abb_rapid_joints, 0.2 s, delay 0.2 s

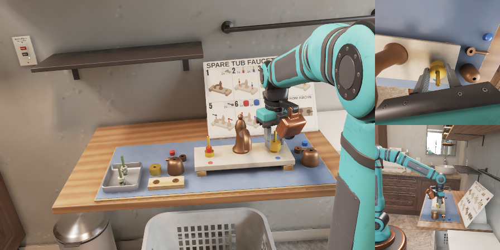R joints 7 -5 118 0 67 161, 571 -63 841, 0 0 -100, 21 -98 0, 37. Camera -289 292 1364, 90 -8 -44, -14 -99 -9
MoveAbsJ [7.0,-5.4,118.1,-0.1,67.4,160.9], vmax, fine, tool0;
g_MoveTo 37.4;

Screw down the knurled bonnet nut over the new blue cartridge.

MoveAbsJ [7.0,-5.5,117.8,-0.1,67.7,161.6], vmax, fine, tool0;
g_MoveTo 50.2;
